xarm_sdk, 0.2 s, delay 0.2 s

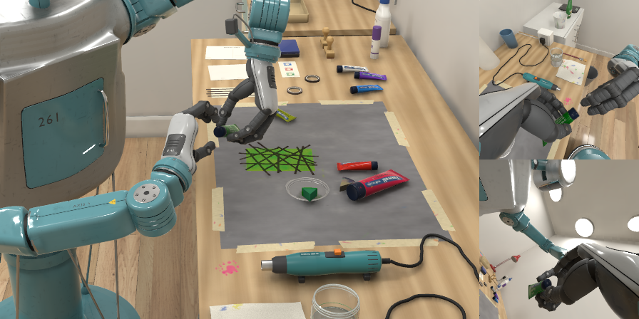R 492 60 250, -14 93 -34, -31 29 91, 30, tips 15 24 124, 21 69 125, 4 69 125. L 487 120 231, -44 -51 -73, -86 2 51, 18, tips 16 -29 124, 23 -62 125, 6 -64 125. Camera 1339 -826 904, -57 65 -50, 75 66 0
right.set_servo_cartesian([492.2, 60.4, 250.2, 110.8, 14.3, -166.0])
right.set_gripper_position(270)
right.move_thumb(15.3, 23.9, 124.3)
right.move_index(20.9, 69.4, 125.3)
right.move_middle(3.9, 69.3, 125.5)
left.set_servo_cartesian([487.1, 119.9, 231.0, 145.3, -26.7, -74.0])
left.set_gripper_position(164)
left.move_thumb(15.6, -29.3, 124.2)
left.move_index(23.5, -61.8, 125.4)
left.move_middle(5.9, -63.7, 125.4)

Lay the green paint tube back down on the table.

right.set_servo_cartesian([495.2, 40.2, 257.8, 110.9, 14.3, -165.8])
right.set_gripper_position(271)
right.move_thumb(15.2, 24.0, 124.3)
right.move_index(21.0, 68.9, 125.3)
right.move_middle(4.0, 69.4, 125.4)
left.set_servo_cartesian([487.1, 120.1, 231.1, 145.3, -26.6, -74.0])
left.set_gripper_position(31)
left.move_thumb(16.5, -41.7, 120.6)
left.move_index(22.6, -56.0, 123.6)
left.move_middle(5.6, -56.3, 122.6)
